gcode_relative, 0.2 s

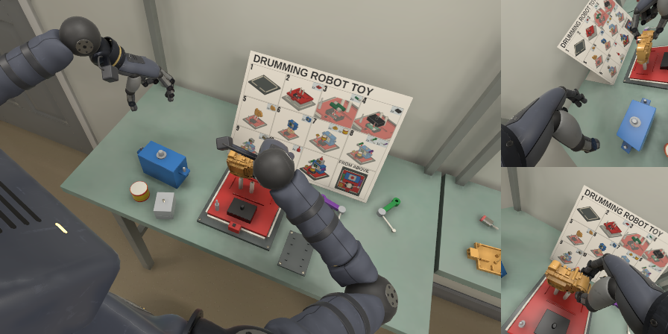R 514 -137 938, 10 22 -97, 99 -11 7, 22, tips 15 28 124, 24 65 125, 6 65 125, -11 43 56, -22 42 51. L 590 166 1002, -1 1 -100, -73 68 2, 76, tips 15 -1 124, 24 -92 125, 6 -92 125, -10 -41 66, -21 -39 59. Base. Camera 36 -214 1591, 59 12 -80, 27 -96 5

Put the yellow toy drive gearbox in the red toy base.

T1 G91 G1 X0.7 Y-11.9 Z-11.4 A1.0 B2.5 C-0.5 S7.3
T2 G91 G1 X1.9 Y1.1 Z-0.3 A-0.6 B-0.6 C-1.4 S76.1
